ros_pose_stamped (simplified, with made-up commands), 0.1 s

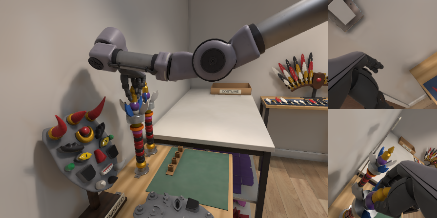R 662 -319 346, 0 0 -100, -5 -100 0, 22, tips 13 28 124, 22 66 125, 5 65 125, -12 43 55, -28 40 51. L 592 425 282, 0 0 -100, -100 0 0, 96, tips 15 12 123, 26 -105 124, 5 -106 125, -16 -106 122, -40 -102 103. Base. Camera 307 264 500, 35 -89 -30, -94 -34 -6
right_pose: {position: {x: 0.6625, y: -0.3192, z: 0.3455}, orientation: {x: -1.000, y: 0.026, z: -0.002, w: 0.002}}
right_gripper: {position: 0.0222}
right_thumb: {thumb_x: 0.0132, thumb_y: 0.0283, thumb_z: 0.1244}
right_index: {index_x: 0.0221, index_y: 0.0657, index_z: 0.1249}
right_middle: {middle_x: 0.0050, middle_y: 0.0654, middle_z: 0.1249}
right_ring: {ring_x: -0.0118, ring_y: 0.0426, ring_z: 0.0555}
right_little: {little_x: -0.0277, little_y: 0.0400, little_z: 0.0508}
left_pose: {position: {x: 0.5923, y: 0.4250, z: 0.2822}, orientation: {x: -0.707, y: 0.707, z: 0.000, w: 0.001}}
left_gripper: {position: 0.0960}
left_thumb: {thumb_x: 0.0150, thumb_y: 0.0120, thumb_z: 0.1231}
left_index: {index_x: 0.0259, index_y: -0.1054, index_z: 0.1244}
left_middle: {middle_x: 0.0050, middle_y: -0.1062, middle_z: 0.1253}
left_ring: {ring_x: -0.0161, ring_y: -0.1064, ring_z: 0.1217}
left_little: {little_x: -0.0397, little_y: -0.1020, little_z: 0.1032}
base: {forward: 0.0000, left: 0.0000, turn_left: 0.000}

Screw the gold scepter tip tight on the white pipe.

right_pose: {position: {x: 0.6619, y: -0.3214, z: 0.3465}, orientation: {x: -0.994, y: 0.113, z: 0.002, w: 0.001}}
right_gripper: {position: 0.0072}
right_thumb: {thumb_x: 0.0168, thumb_y: 0.0502, thumb_z: 0.1175}
right_index: {index_x: 0.0212, index_y: 0.0567, index_z: 0.1226}
right_middle: {middle_x: 0.0050, middle_y: 0.0579, middle_z: 0.1216}
right_ring: {ring_x: -0.0115, ring_y: 0.0417, ring_z: 0.0560}
right_little: {little_x: -0.0273, little_y: 0.0393, little_z: 0.0513}
left_pose: {position: {x: 0.5923, y: 0.4245, z: 0.2821}, orientation: {x: -0.707, y: 0.707, z: 0.000, w: 0.000}}
base: {forward: 0.0000, left: -0.0002, turn_left: 0.000}
